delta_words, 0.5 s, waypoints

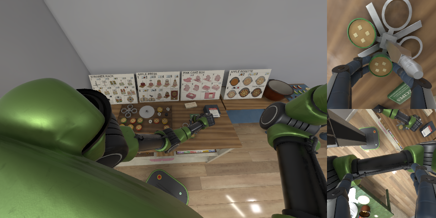R 300 206 17, 0 100 0, 54 0 84, 126, tips 0 -75 146, 12 74 147, -12 74 147. L 266 875 435, 0 100 0, -58 0 82, 43, tips 0 30 145, 12 -30 147, -12 -30 146. Base. Head 33 54. Camera 1706, 0 81 59, 100 0 0

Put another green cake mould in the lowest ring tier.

R right 0 tipaway 0 L down 3 tipaway 0 open 10t500504500i500495500m500495500 B500500500
